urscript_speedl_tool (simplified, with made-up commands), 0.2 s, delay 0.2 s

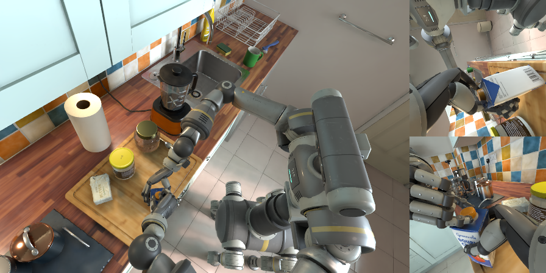R -6 723 217, 16 57 -81, -98 0 -19, 49, tips 13 7 105, 18 68 106, 4 68 105, -11 68 102, -23 64 92. L -3 668 219, -41 57 71, -87 0 -50, 11, tips 13 -22 104, 13 -54 105, 6 -37 60, -8 -34 54, -18 -33 49. Camera 820, 17 81 56, 98 -21 0

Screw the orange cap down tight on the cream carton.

right: speedl(in_tool([0.000, 0.000, 0.000, 0.00, 0.00, 0.00]), a=5)
right: rq_move(149)
right: set_thumb([0.000, 0.000, 0.000])
right: set_index([0.000, 0.000, 0.000])
right: set_middle([0.000, 0.000, 0.000])
right: set_ring([0.000, 0.000, 0.000])
right: set_little([0.000, 0.000, 0.000])
left: speedl(in_tool([0.000, 0.000, 0.000, 0.00, 0.00, 0.00]), a=5)
left: rq_move(255)
left: set_thumb([0.000, -0.012, -0.010])
left: set_index([0.001, 0.010, -0.010])
left: set_middle([0.000, 0.000, -0.008])
left: set_ring([0.000, 0.000, -0.007])
left: set_little([-0.003, 0.000, -0.005])
